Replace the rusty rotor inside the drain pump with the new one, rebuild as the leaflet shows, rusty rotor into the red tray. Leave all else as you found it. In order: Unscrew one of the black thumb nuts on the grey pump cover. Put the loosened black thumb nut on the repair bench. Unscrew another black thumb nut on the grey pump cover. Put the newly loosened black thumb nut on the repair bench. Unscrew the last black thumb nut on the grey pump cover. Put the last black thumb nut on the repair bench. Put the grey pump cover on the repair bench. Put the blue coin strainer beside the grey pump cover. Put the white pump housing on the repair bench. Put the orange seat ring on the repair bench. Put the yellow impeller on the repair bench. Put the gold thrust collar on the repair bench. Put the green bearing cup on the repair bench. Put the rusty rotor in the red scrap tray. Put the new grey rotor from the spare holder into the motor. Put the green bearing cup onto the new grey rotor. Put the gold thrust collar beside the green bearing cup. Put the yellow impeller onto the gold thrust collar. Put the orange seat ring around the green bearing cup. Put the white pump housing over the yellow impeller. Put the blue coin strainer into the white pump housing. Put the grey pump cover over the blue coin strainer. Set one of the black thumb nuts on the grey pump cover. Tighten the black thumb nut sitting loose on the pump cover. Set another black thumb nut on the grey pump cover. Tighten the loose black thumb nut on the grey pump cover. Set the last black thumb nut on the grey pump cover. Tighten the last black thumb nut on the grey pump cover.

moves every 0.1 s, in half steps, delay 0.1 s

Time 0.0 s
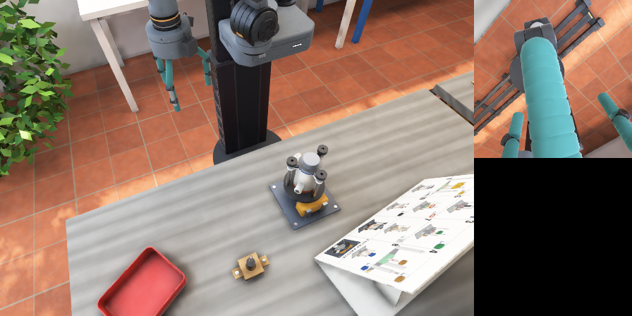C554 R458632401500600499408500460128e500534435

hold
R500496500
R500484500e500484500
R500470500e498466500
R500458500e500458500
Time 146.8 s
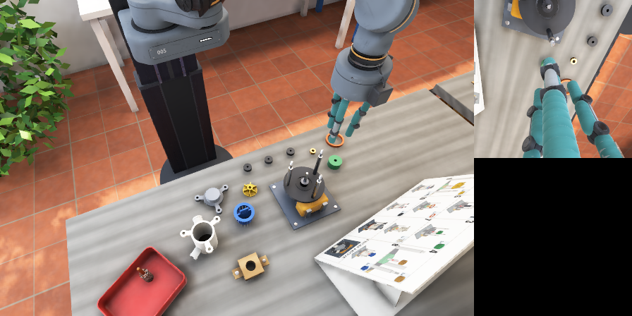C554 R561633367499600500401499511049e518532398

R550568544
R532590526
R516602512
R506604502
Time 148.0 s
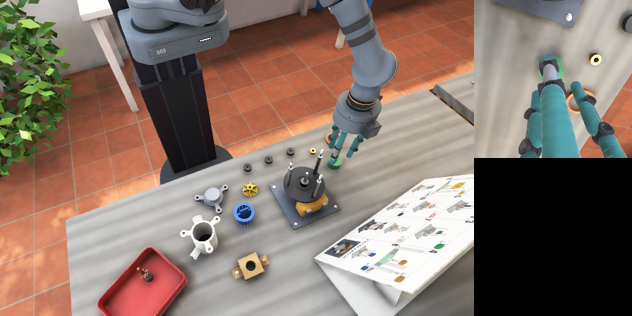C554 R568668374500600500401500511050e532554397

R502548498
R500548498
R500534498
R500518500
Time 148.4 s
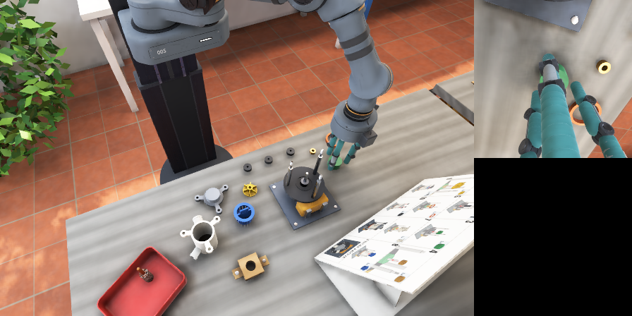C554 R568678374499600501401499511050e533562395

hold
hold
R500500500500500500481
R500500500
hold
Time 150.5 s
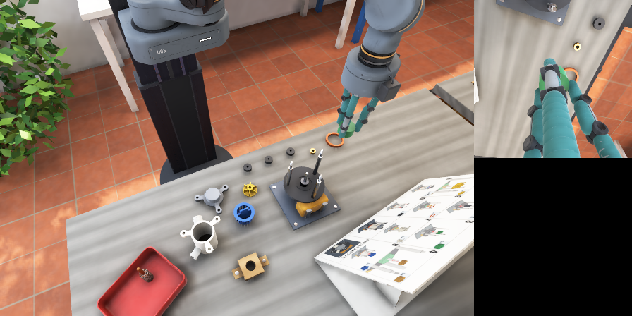C554 R561631367501600499401501511037e519532400

R421476429
R417496429
R423514433
R433532443
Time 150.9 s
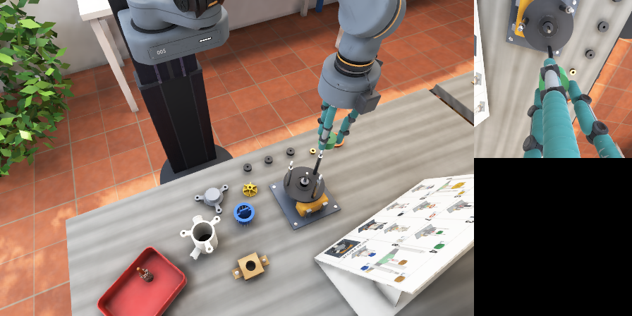C554 R545630353501600500401500511037e509529391

R460566464
R488592488
R502586500
R504564502
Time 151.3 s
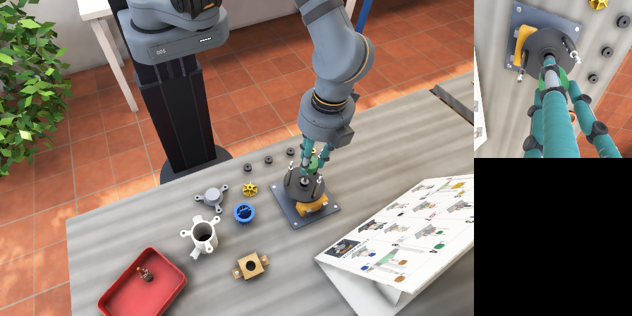C554 R540647349500600500401499512037e510537383

R502534502
hold
hold
hold
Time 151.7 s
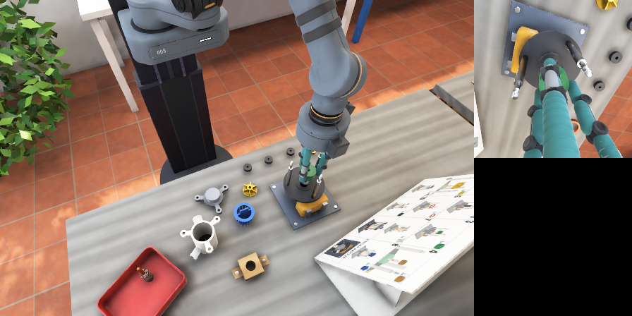C554 R540652349500600500401500512037e511539382

hold
R500500500
R500504500
R500510502
R500514500
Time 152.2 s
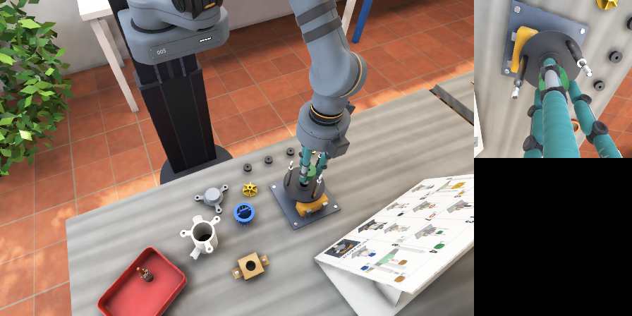C554 R540652349500600500401500512037e511539382

R500516500
R500512500
hold
hold
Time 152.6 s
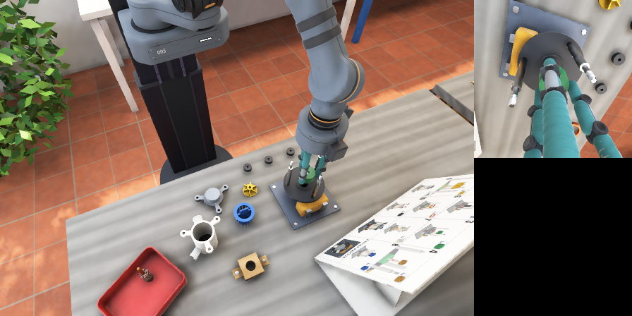C554 R540655349500600500401500512037e512541382

hold
R500516500
R500532500
R500532500490498508500
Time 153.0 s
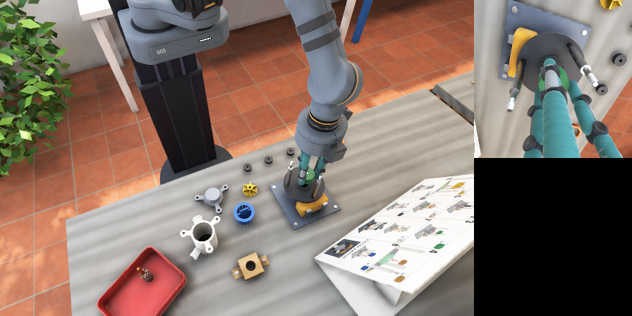C554 R540659349500600500401500512037e513543381

R502522500480498514500
R502514502484500510500
R502510502492500504500
R500508502
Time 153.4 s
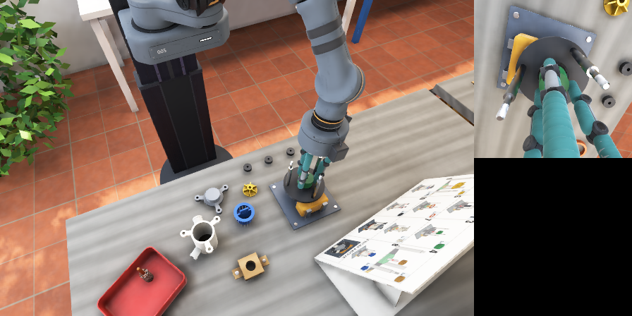C554 R541662349493599490401494512037e518545385

R502504502502500500500
R502504502508500496500
R500506500514500490500
R498506498514500488500
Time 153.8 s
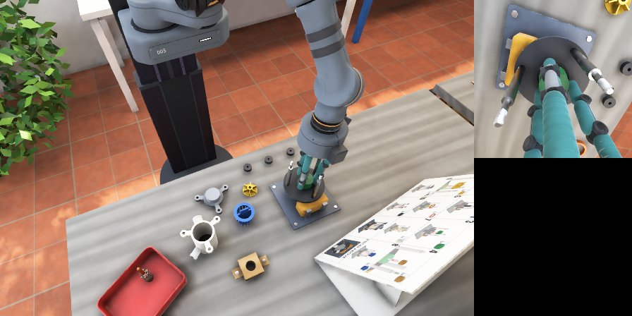C554 R540664349496600495401497511037e516546382

R498504496510500492500
hold
hold
hold
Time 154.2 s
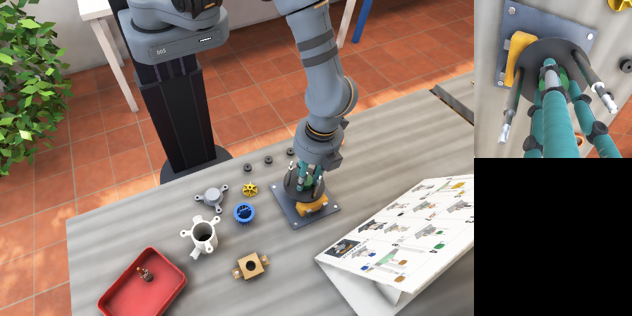C554 R540664349500600500401500511037e514547379

R500502500500500500513
hold
hold
hold
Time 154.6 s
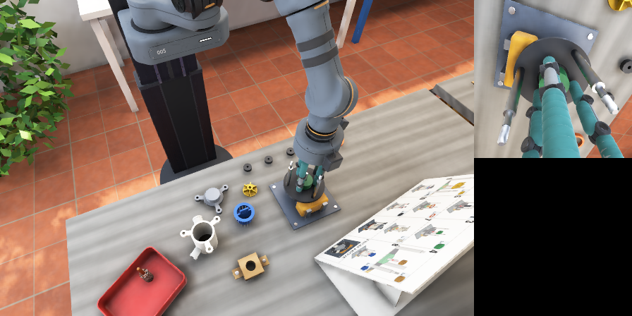C554 R540664349500600500401500511050e514547379

hold
hold
R500482500
R500450500
R500420500
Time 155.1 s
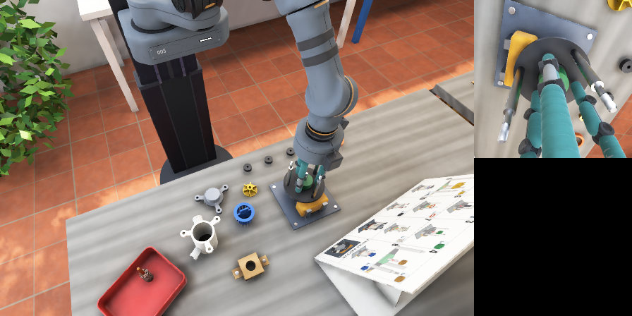C554 R540661349500600500401500511050e513543380

R498402500
R502398508
R506404522
R516430548502500502478
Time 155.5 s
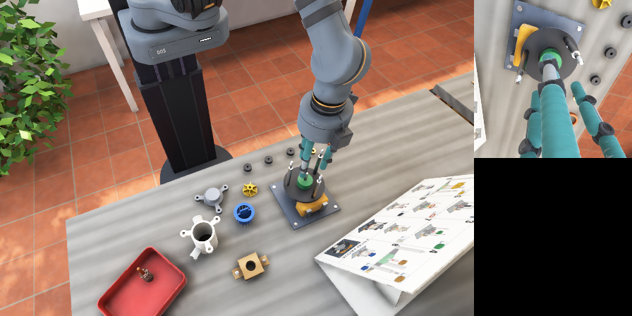C554 R541637351501600499401501511050e508530388

R529468578
R537494598
R539502602
R537516596500500500500
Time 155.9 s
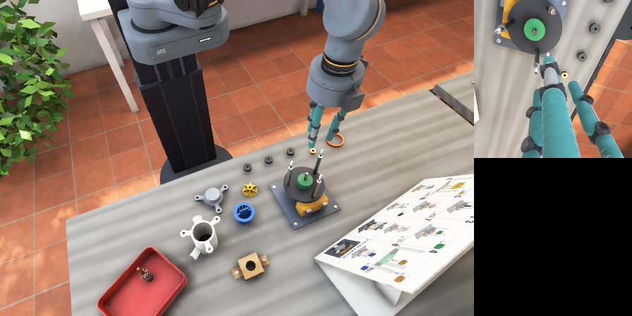C554 R548633370500600500401500511030e511525401

R531542586
R525570566
R516592540
R508602518
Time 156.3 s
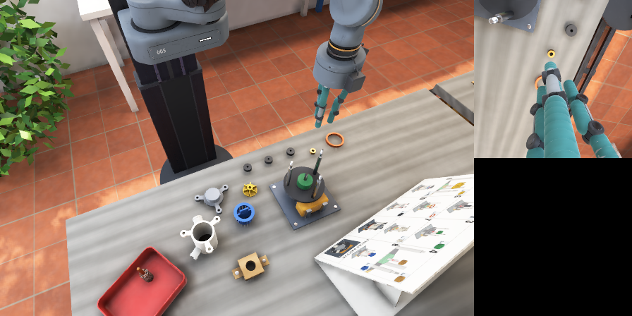C554 R553645385500600500401500511028e520530407

R502606504
R500596500
R500578500
R500550498
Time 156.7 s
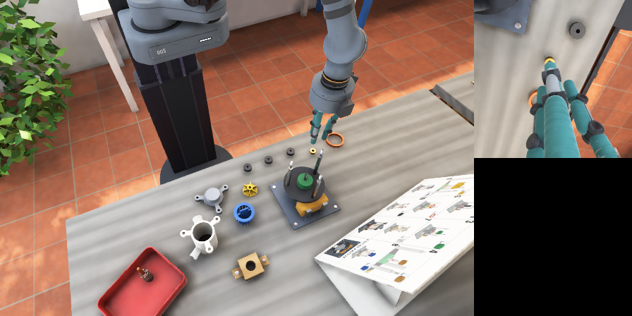C554 R554668386499600500401499511028e529544402

R500522498
hold
hold
hold
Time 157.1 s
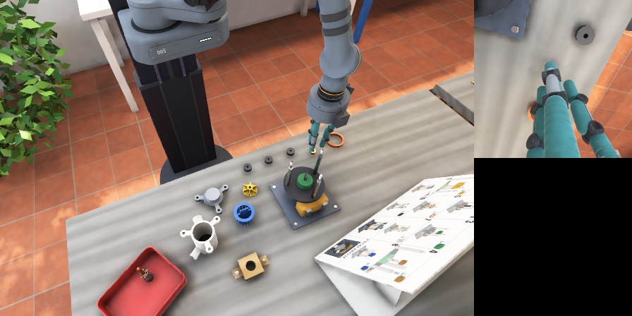C554 R554671386500600500401500511028e529546401

hold
R500520500
R500540500
R502542500
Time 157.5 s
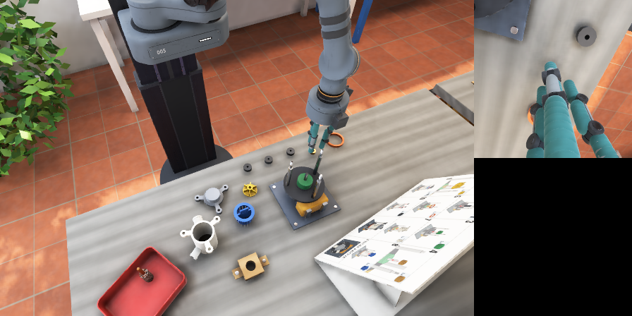C554 R553676386500600500401500511028e531549400

R502530500
R500514500
hold
hold
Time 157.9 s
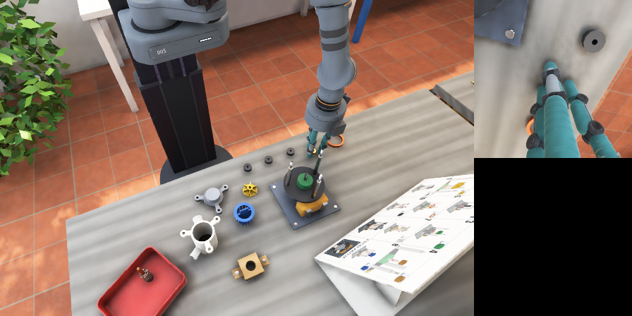C554 R554680386500600500401500511028e532553400

R500500500500500500481
hold
hold
hold
hold
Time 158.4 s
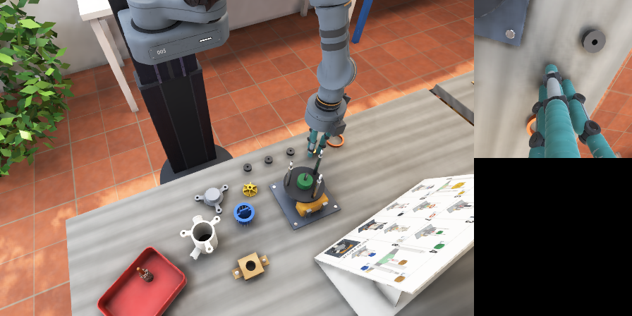C554 R554680386500600500401500511017e532553400

hold
hold
hold
R500494500
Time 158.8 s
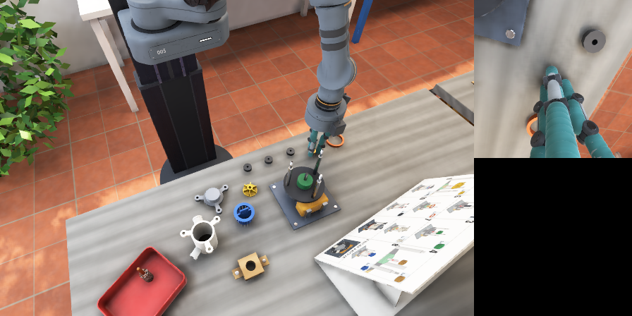C554 R554680386500600500401500511016e532553400

R500468498
R500438498
R496416498
R496404494
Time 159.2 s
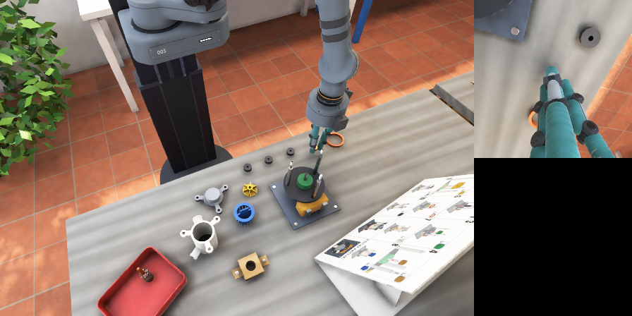C554 R554668385501600499401501511016e528543402

R494400490
R492400484
R490402474
R488406466
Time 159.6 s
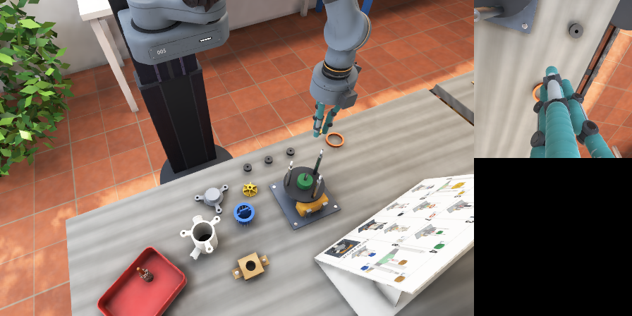C554 R552645382501600499401501511016e518528405

R484414452e460470496
R477426438
R471448422
R467472408
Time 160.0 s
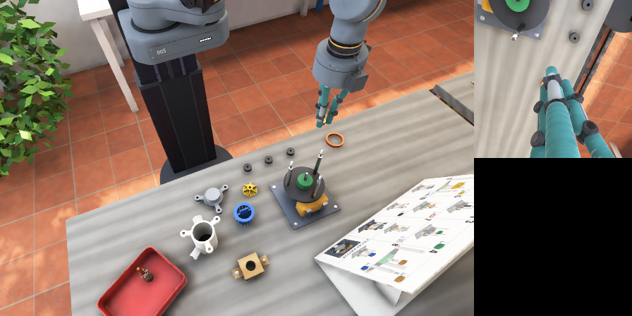C554 R549630372500600500401500511016e510523401

R465498404
R467522412
R477554436498500500504
R488578462
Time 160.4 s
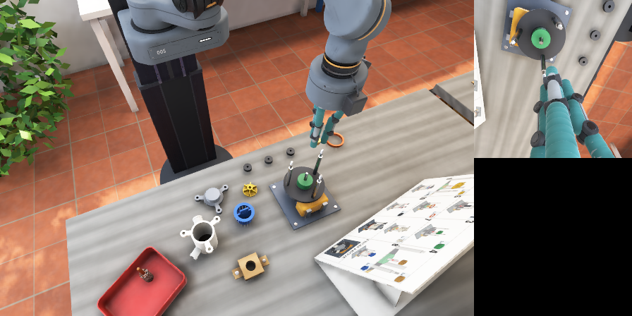C554 R541631352500600501401500511016e507530388

R496576486
R500556498
R500530502
hold
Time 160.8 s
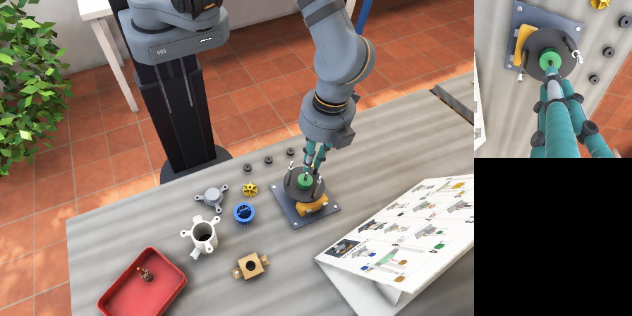C554 R540646349500600500401500511016e510536384

hold
hold
R500518500
R500534498
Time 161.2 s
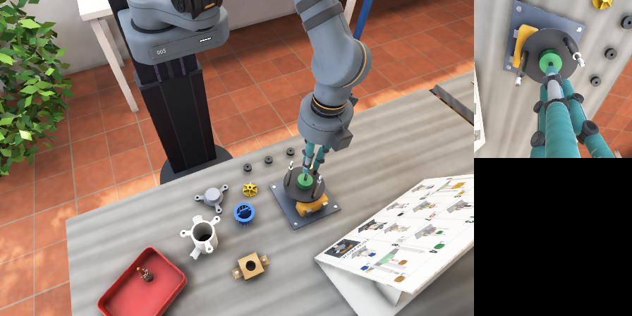C554 R540647349500600500401500511016e510537383

R500534498
R500522498
R500510500
hold
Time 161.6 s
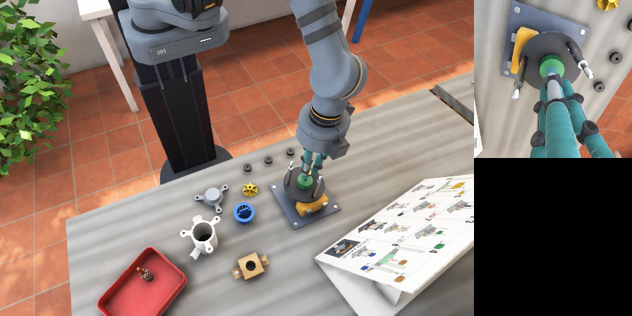C554 R540653349500600500401500511016e511540382

hold
R500500500
R500504500
R500520500
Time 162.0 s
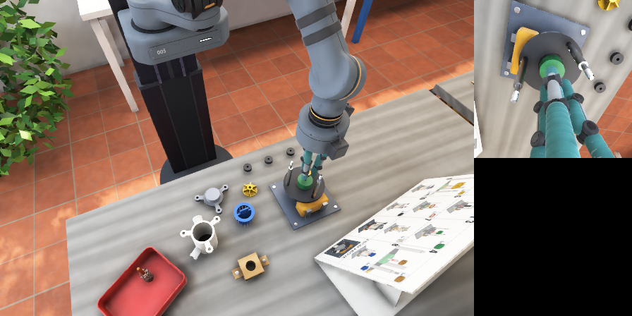C554 R540653349500600500401500511016e511540382

R500534500
R502532500
R500522500
hold
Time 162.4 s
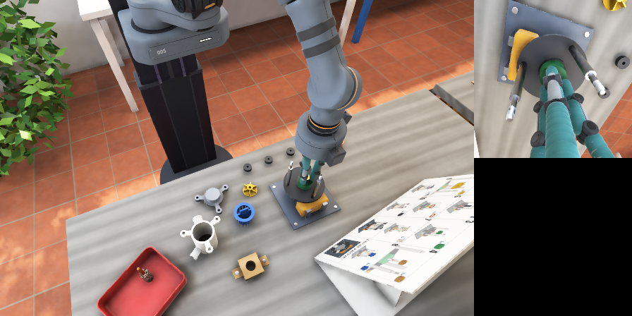C554 R540660349500600500401500511016e513544380

R498502500
hold
hold
R500502500500500500512
hold
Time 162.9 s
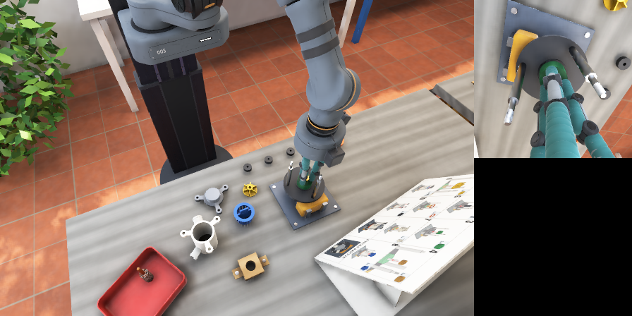C554 R540660349500600500401500511017e513544380

hold
hold
R500480500
R500448500
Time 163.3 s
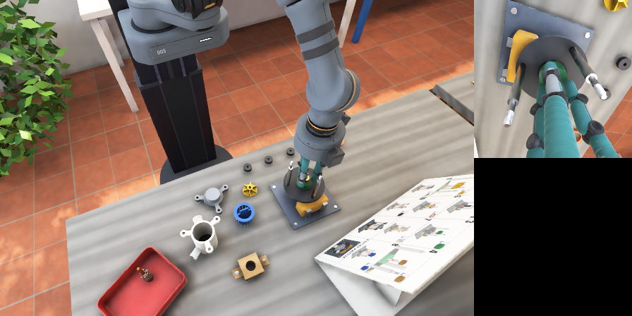C554 R540660349500600500401500511029e512543380

R500418500
R500400500
R486402502
R462416502
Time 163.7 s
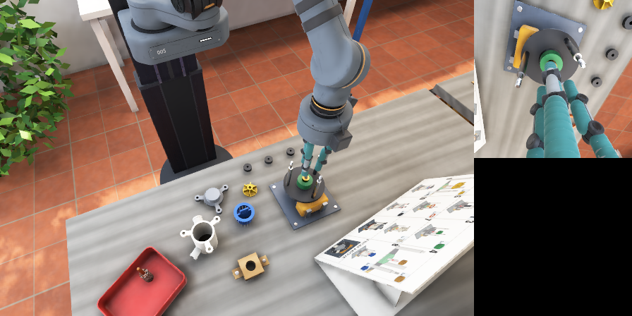C554 R540641349501600499401501511029e507531386

R432446505502500502504
R404482507
R396514509
R400540509
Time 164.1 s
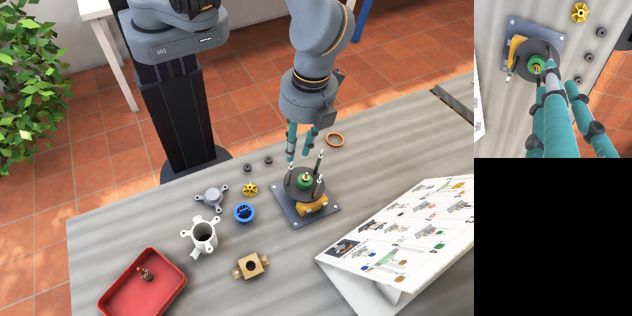C554 R524632350500600499401500511033e495522388

R416562509
R434582507
R454596504
R470602502
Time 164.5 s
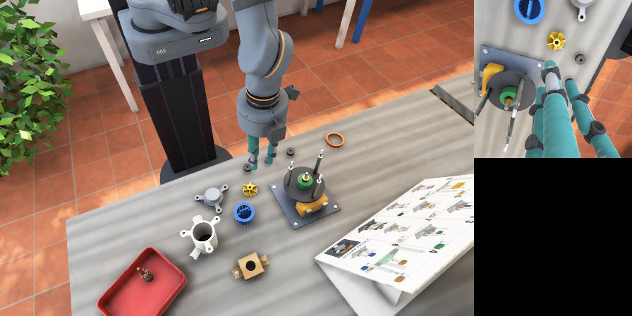C554 R506650351500600500401500511033e491527380

R482598502500500500500
R492584502
R498556500
R502524500
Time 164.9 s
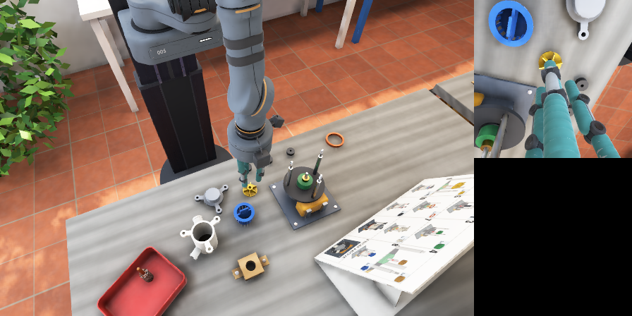C554 R503668352500600501401500511033e494539370

hold
hold
hold
R500524500
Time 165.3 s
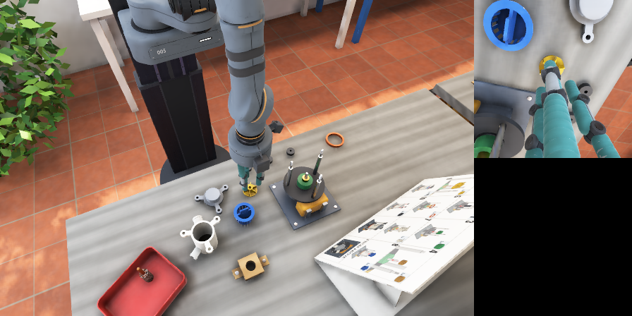C554 R503669352500600500401500511033e494540370

R500548500500502500500
R500548500
R502534498
R500516500
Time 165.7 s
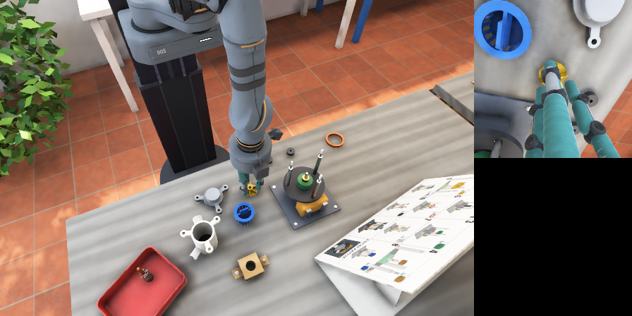C554 R503678352499600500401499512033e496548366

hold
hold
R500500500500500500480
hold
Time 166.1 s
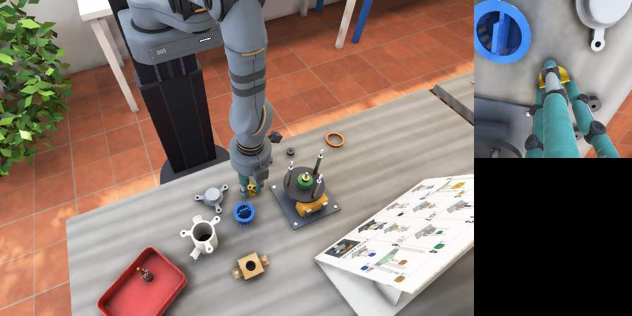C554 R503679352500600500401500512032e496548366

hold
hold
hold
hold
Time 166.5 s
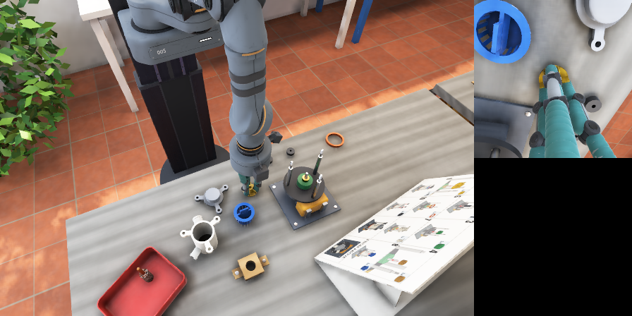C554 R503679352500600500401500512019e496548366

R500496500500500500492
R500470500500500500504
R500440500
R504418500
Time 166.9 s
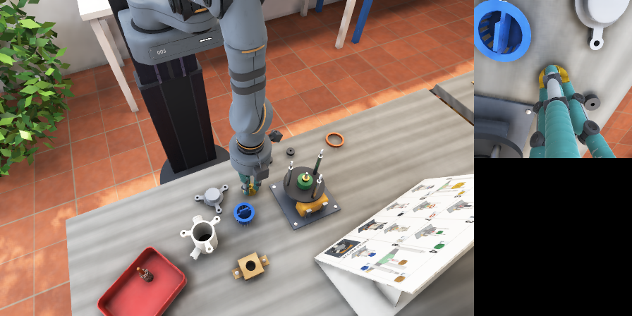C554 R503674351500600500401500512019e495542368

R508406500
R512402500
R518404500
R528408498
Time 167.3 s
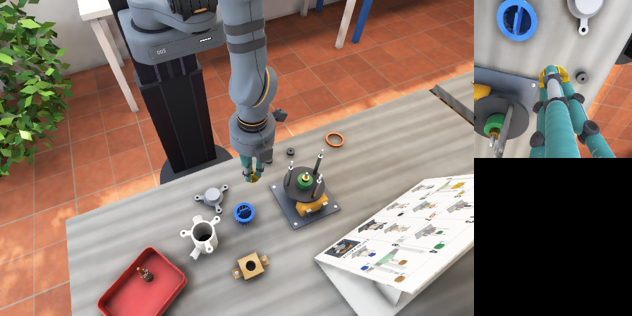C554 R505654351500600499401500512019e492527379

R540412496
R558420495
R572434495
R586456493
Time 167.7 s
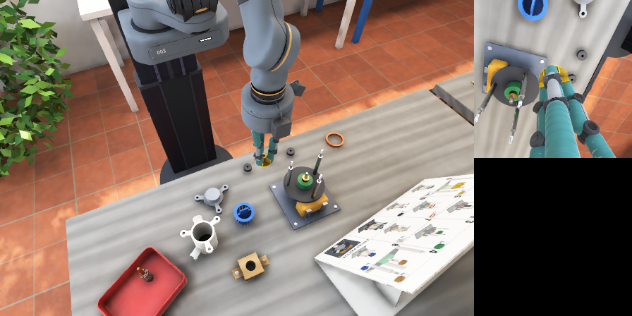C554 R516635351500600500401500512018e493521388

R594478491
R596500491
R588520493
R556554496
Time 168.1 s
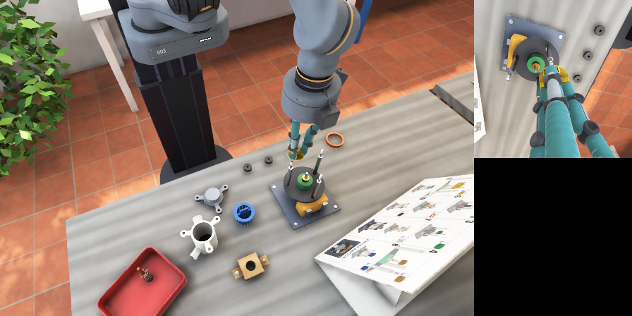C554 R535631349499600501401499512018e505528386

R522582498
R504578498
R500556500
R500530500
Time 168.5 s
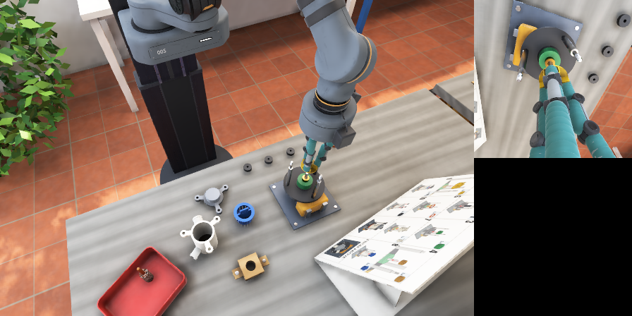C554 R540647349499600501401499512018e510537382

hold
hold
hold
R498506500
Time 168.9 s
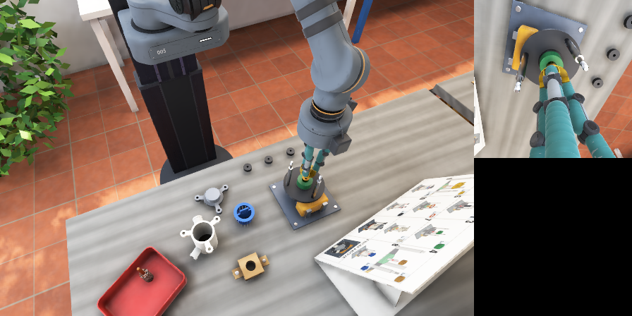C554 R540649349500600500401500512018e510537382

R498514500
R500516500
R500514500
hold
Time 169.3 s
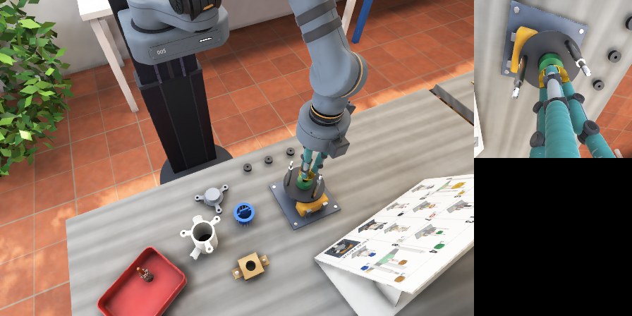C554 R540652349500600500401500512018e511539381

R500502500
hold
hold
R500512500
R500524500
